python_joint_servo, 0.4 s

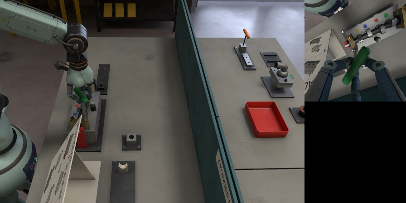R joints -8 -9 120 0 65 -25, 310 46 249, -5 1 -100, 84 54 -3, 4, tips 0 -12 146, 9 6 146, -5 4 146. Torso joints 285. Base. Camera 497 -758 977, 6 73 -68, 100 -6 3
arm.servo_j([-0.137, -0.165, 2.093, 0.001, 1.133, -0.435])
arm.gripper.move(0.004)
arm.move_thumb(0.000, -0.012, 0.146)
arm.move_index(0.009, 0.006, 0.146)
arm.move_middle(-0.005, 0.004, 0.146)
torso.move(0.285)
base.move(0.000, 0.000, 0.000)

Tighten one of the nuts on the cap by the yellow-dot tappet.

arm.servo_j([-0.111, -0.193, 2.123, 0.037, 1.099, 0.469])
arm.gripper.move(0.000)
arm.move_thumb(0.001, 0.002, 0.139)
arm.move_index(0.000, -0.007, 0.139)
arm.move_middle(-0.001, -0.001, 0.143)
